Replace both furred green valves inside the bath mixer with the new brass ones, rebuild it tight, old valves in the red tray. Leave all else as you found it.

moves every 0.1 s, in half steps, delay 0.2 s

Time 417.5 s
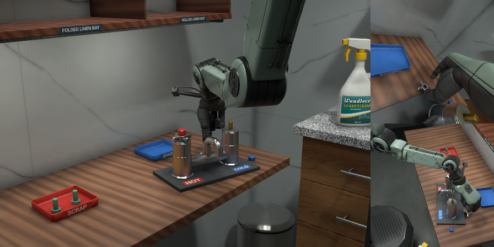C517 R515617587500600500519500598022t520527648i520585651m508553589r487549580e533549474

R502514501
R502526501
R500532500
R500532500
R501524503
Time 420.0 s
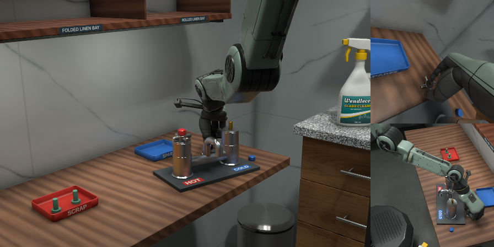C517 R516627595500600500519500598022t520528649i520585651m508553589r487549580e532544484

hold
hold
R500506500
R500512500
R500508500500498500500
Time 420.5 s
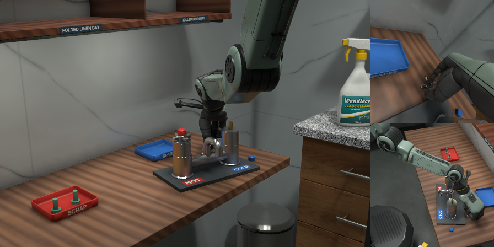C517 R516627595500600500519500598022t520528649i520585651m508553589r487549580e532544484

hold
hold
hold
Ri499500499
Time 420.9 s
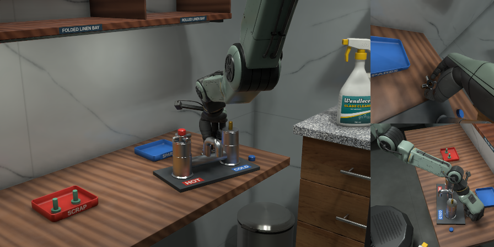C517 R516629595500600500518500598022t520528649i520585651m508553589r487549580e532544484

R501502498
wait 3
Rt499503500i500498500
Rt499504500i500497500
Rt500504500
Rt500504500i500496500
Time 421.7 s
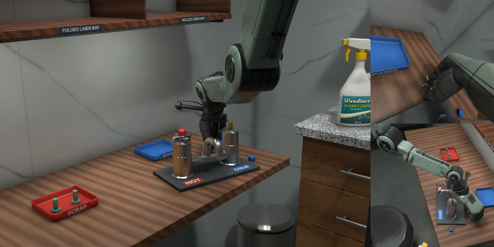C517 R517629594500600500518500598020t519529649i520585650m508552589r487549580e532544484

Rt500504500i500496500
Ri500496500
Rt500504500i501495500
Ri501495500
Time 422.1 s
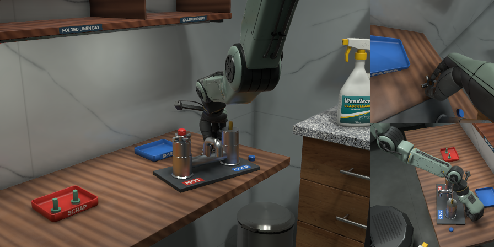C517 R517629594500600500518500598014t519534649i520582650m508552589r487549580e532544484

Rt500499500i501495500
Rt500504499i500495499m500500499r500500499
Rt501511497i501489497m500500496r500500496
Rt502517495i502485495
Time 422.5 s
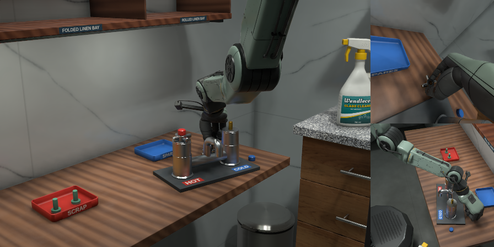C517 R517629594500600500518500598012t519534649i521579651m508552589r487549580e532544484

Rm500500496r500500496
Rt502517496i503485496m500500496r500500497
Ri502485496m500500496r500500497
Rm500500496r500500497
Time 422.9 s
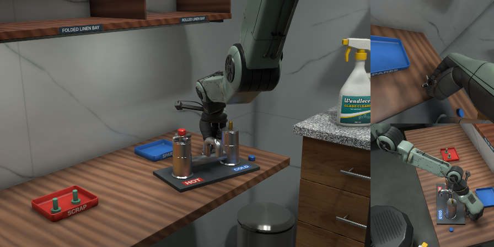C517 R517629594500600500518500598009t520537648i521577650m508553585r487549575e532544484

Rm500500496r500501497
R500492500
R500474500m500500497r500501497
R499456502
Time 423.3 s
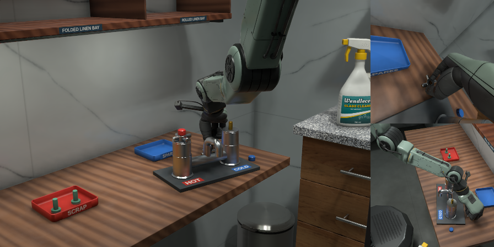C517 R517629594500600500518500598009t520537649i520578650m509553579r487549571e532544484

R500446500t501515495m500501498r500501498
R502442497
R505436492i503484495m500501499r499502499
R511432479
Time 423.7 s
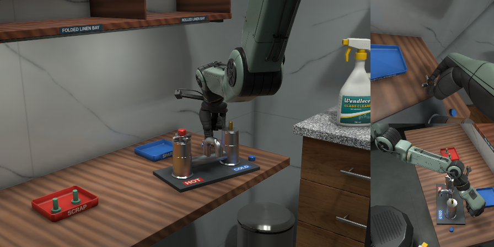C517 R517619594500600500518500598009t520537648i520578650m509553577r487550568e533545481

R521430464
R528428454
R531428446
R535438439
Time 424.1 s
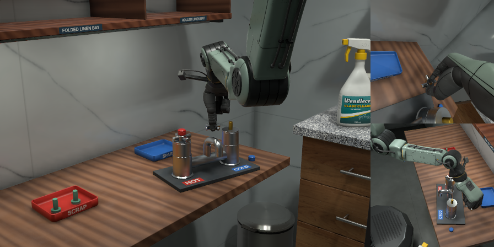C517 R520604588500600500518500598010t519537648i521577650m509554576r486552568e535549474

R538458434
R536476438
R529492452
R517500470
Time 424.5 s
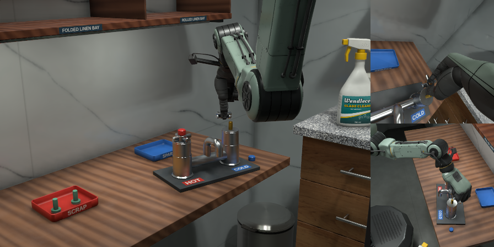C517 R528592575500600501518499598010t519537648i521577650m509554576r486552568e539553462

R506502487
Rt503516496
hold
hold
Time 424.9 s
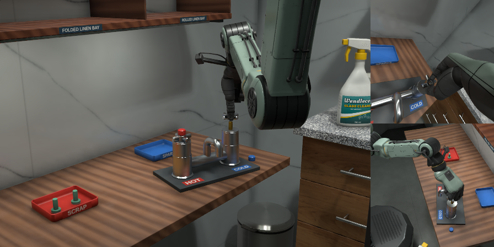C517 R531591569500600500518500598010t519537648i521577650m509554576r486552568e540555456

hold
hold
hold
R502504501
R502510501
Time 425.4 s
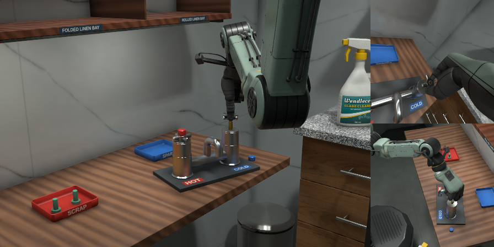C517 R531591569500600500518500598010t520537649i521577650m509554576r486552568e540555456

R500512500
R500510500
R500508500
R500508500
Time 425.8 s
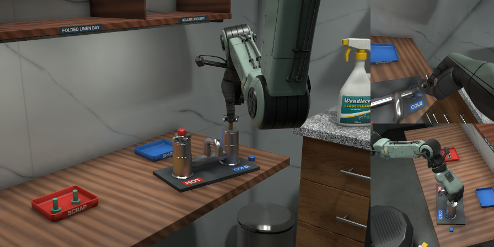C517 R531593569500600500518500598010t520537649i521577650m509554576r486552568e540555456

R500506500
hold
hold
Rt501512497i501489497
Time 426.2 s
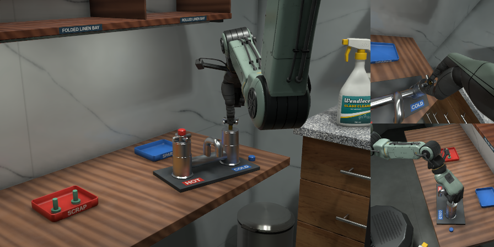C517 R531595570500600500518500598010t520537649i521577650m509554576r486552568e540555455

Rt500504499i500496499
R500500500500498500500t500499500i500501500
hold
Rt500499500
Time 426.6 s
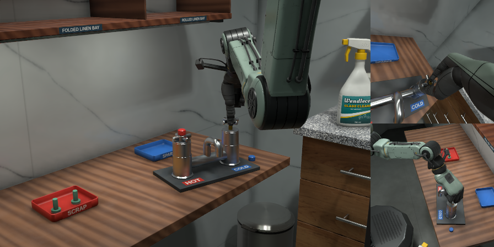C517 R531595570500600500518500598011t520536649i521578650m509554576r486552568e540555455

R500498500500498500500t500499500i500501500
R500488500t500497500i500503500
R500478500500496500500
R500482500500488500500t500497500m500499503r500499502
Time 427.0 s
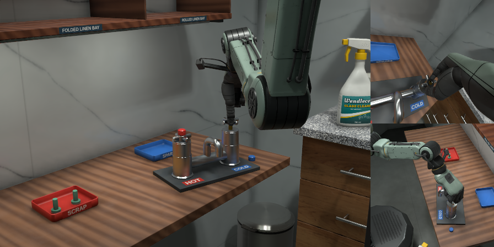C517 R531594569500600500516500599014t520535649i521580650m509554576r486552568e540555455

R500492500500478500500t500498500i499500500m500499507r501497507
R500498500500472500500r501497508
R500498500500468500500m499500507r500498508
R500498500500466500500m499500506r500499505
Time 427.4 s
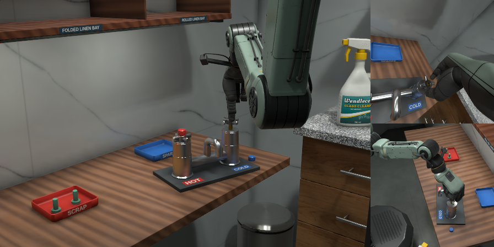C517 R531591569500600500504500600017t520531649i520582650m509553581r486550572e541555456

R500498500500468500500m500499505r500500503
R499498502500468500500m500500503r500500502
R499498502502466501500m500500502
R500498500501466503500
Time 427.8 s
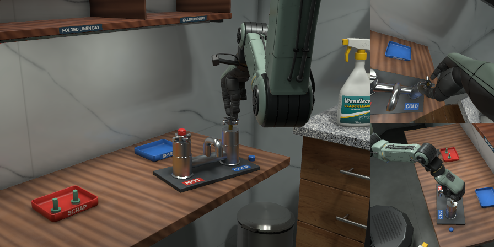C517 R531591570501600500479500598017t520531649i520582650m508552588r487549579e542555457

R502498501499468502500
R502498501500470500500
R500498500500472500500
R500500500498478499500
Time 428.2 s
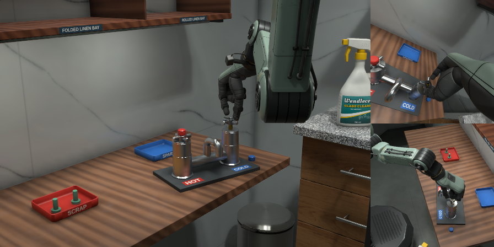C517 R531591570500600501455499589017t520531649i520582650m508552589r486548580e544554461

R500500500498484499500
hold
hold
hold
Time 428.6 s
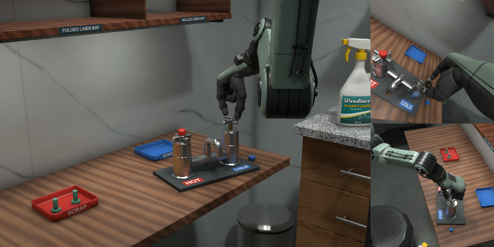C517 R531591570501600500442500581017t520531649i520582650m508552589r486548580e545553465

Rt500504500i500496500
Rt500505500i501495500
Rt500505500i501495500
Rt500505499i501494499
Rt501519494i502481494m500500497r500500497
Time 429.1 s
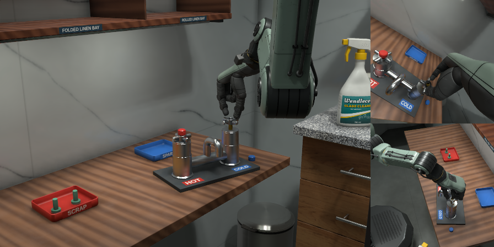C517 R531591570500600500442500581012t520535649i521578650m508552589r486548580e545553465

Rt500503499i500497499m500500501r501500500
Rt501511497i502490497m500500498r500500498
Rt499490503i498510503m500500502r500500502
R500506500
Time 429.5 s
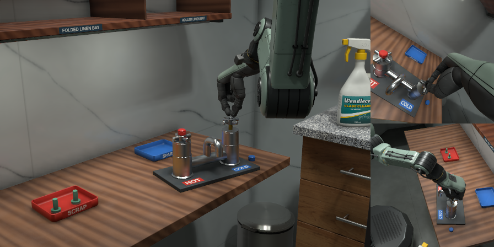C517 R531591570500600500442500581000t520545646i522568647m508552589r487548578e545553465

R500512500
R498516499t500496501
R498520499
R501526498i499503501
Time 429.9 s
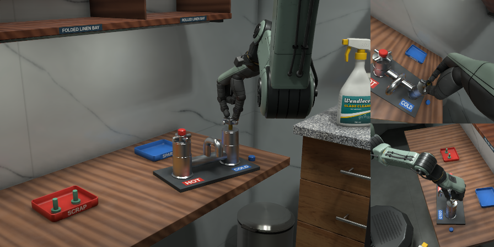C517 R531592570500600500442500581006t519538648i521574649m508552590r487548580e545553465

R500530500t500498500
R500530500
R501530498i500504501
R499530497
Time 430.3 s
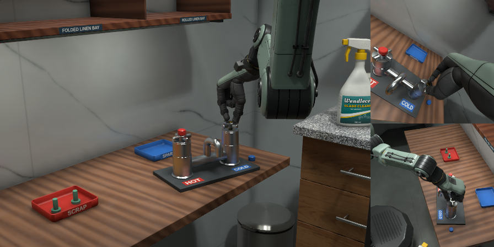C517 R531595570500600500442500581006t520537648i521574649m508552590r487548580e545553464

R499530497t500498501i499505501
R499534497t500499501i499503501
Rt501506499i501495499m500500498r500500498
Rt501513497i502488497m500499496r500500496
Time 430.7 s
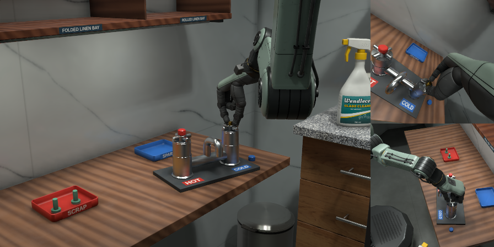C517 R531596570500600501442499581007t519537648i521574649m508552590r487548580e545553464

Rt502516495i503485495
Rt501513497i501490497m500500496r500500496
R501522496t501507498i501493498m500500498r500500498
R501504496t500499500i500501500m500500501r500500501
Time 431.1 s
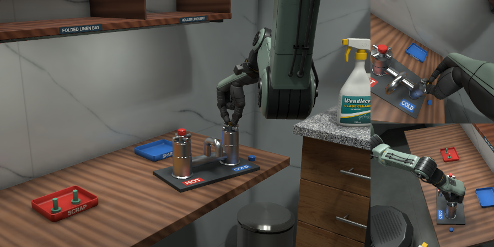C517 R531597570500600501442499581000t520543647i522569648m508551586r487549576e545553464

R503480499t500490501i499510501m500500503r500500504
R508452503t499487502i498512501r500500505
R523460513500502500500t499488502i498511501m500500503
R541512525500506500500t500494501m500501502
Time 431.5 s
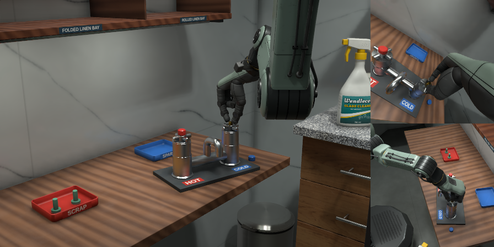C517 R531594570500600500442500581006t520538647i521575649m508552587r487548577e545553464

R550558533500506500500
R546582535500504500500
R541592529500506500500
R535590523i500499500
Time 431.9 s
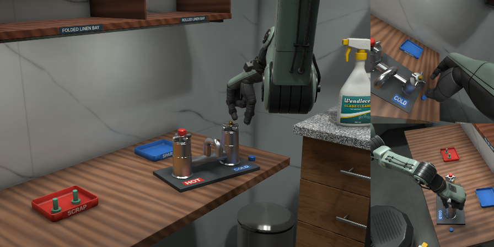C517 R540598576500600500445500583019t519530649i520583650m508553589r487549580e548551469

R531574515503504499500
R523554513
R513534509
R507514504501502498500
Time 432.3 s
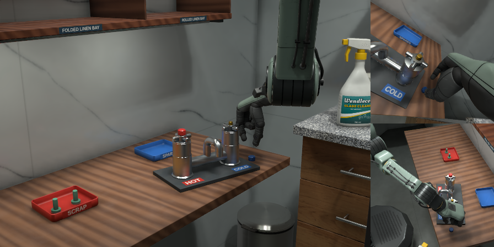C517 R547616581499600499447500585019t520529649i520583650m508553589r487549580e551549474

hold
hold
hold
hold
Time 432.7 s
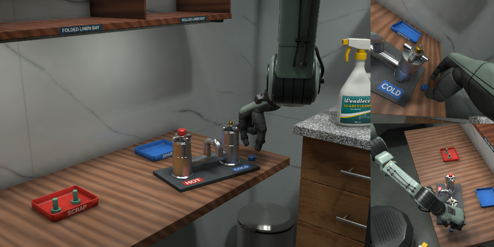C517 R549619582500600500448500585019t520529649i520583650m508553589r487549580e551548475

hold
hold
hold
R500512500
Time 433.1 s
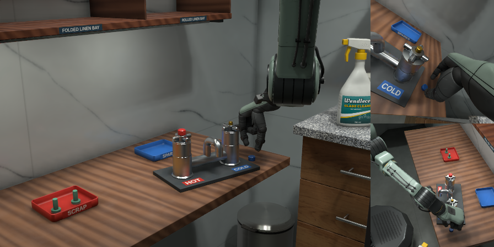C517 R549619582500600500448500585019t520529649i520583650m508553589r487549580e551548475

R502526501
R502532501
R502530501
R500528500
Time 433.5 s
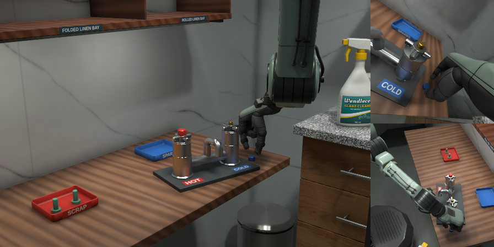C517 R549623582500600500448500585019t520529649i520583650m508553589r487549580e552548476

R500522500
R499512497
hold
R500500500
